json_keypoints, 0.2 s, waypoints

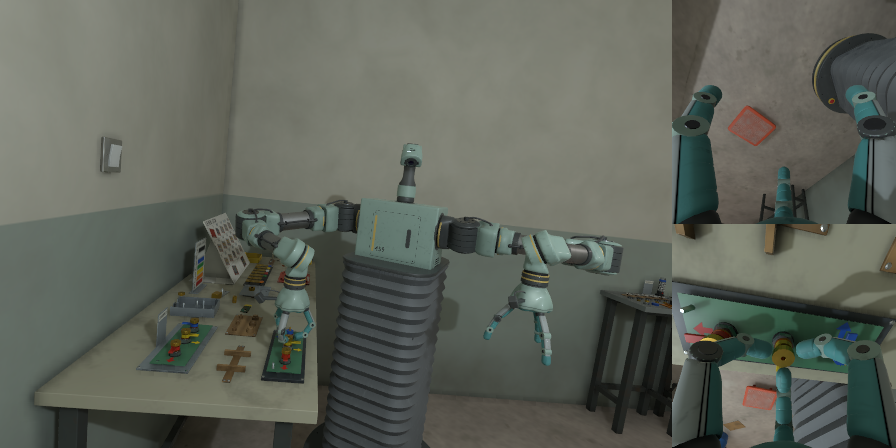R 461 -152 45, -1 -1 -100, -99 -16 1, 31, tips 0 -23 133, 20 12 132, -20 11 132. L 301 423 150, 0 0 -100, 7 -100 0, 142, tips 0 82 147, 71 -41 147, -71 -41 147. Base. Camera 1314 367 488, -89 -43 -11, -44 89 11
{"right": {"points": [461.3, -151.1, 165.4, 485.5, -147.8, 45.2, 435.7, -156.1, 45.6], "thumb": [0.0, -23.1, 132.8], "index": [20.3, 11.7, 132.4], "middle": [-20.2, 11.4, 132.4]}, "left": {"points": [301.3, 423.0, 270.3, 307.3, 341.7, 150.6, 295.5, 503.4, 150.0], "thumb": [0.0, 82.0, 146.6], "index": [71.1, -41.1, 146.5], "middle": [-71.1, -41.0, 146.5]}, "base": [0.0, 0.0, 0.000]}

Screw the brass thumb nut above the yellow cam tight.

{"right": {"points": [460.8, -151.6, 165.8, 470.8, -129.1, 45.7, 451.6, -175.3, 45.9], "thumb": [0.0, -23.0, 132.9], "index": [20.4, 11.8, 132.4], "middle": [-20.1, 11.2, 132.3]}, "left": {"points": [301.4, 422.8, 270.3, 307.5, 341.6, 150.6, 295.7, 503.3, 150.0]}, "base": [0.7, 0.3, 0.000]}
